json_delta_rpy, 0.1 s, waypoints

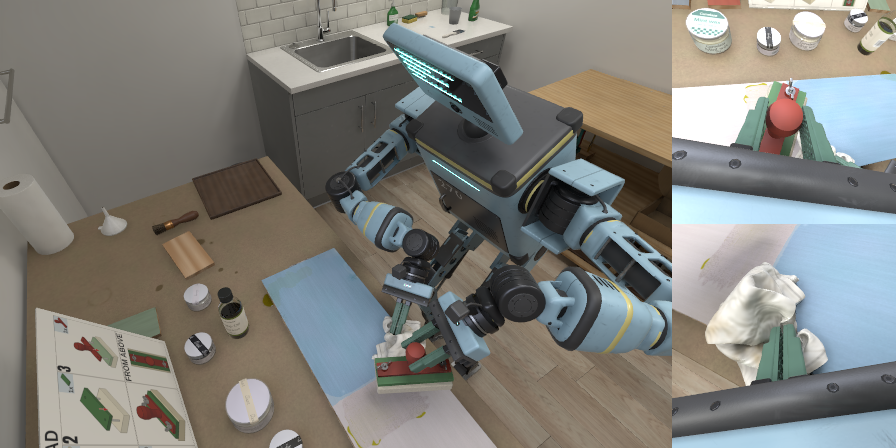R 495 184 38, 64 42 -64, 54 -84 -1, 2. L 575 317 201, 71 -27 -65, -35 -94 1, 34. Base. Camera 853 553 845, -36 -64 -68, -85 53 -4

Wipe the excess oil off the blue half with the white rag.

{"right": {"position": {"x": 15.9, "y": 25.5, "z": 0.0}, "rotation": {"roll": -0.7, "pitch": 1.6, "yaw": -2.4}, "grip": 0.00}, "left": {"position": {"x": 0.4, "y": -0.1, "z": 0.0}, "rotation": {"roll": -0.1, "pitch": -0.1, "yaw": 0.0}, "grip": 0.00}, "base": {"forward": 0.0, "left": 0.2, "turn_left": 0.0}}
